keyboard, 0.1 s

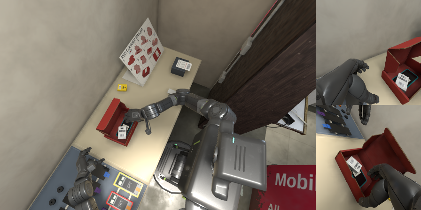R -124 887 267, -2 99 16, -100 -1 -5, 71, tips 15 4 125, 21 90 126, 4 90 125, -13 90 122, -27 91 108. L -320 840 55, 29 85 45, 84 0 -54, 83, tips 15 2 125, 21 -96 126, 4 -96 126, -13 -97 121, -27 -93 108. Base. Camera 1873, 2 92 39, 100 -2 0

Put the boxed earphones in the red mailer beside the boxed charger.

R> d14 r1 w25 i1 z3 L> x1
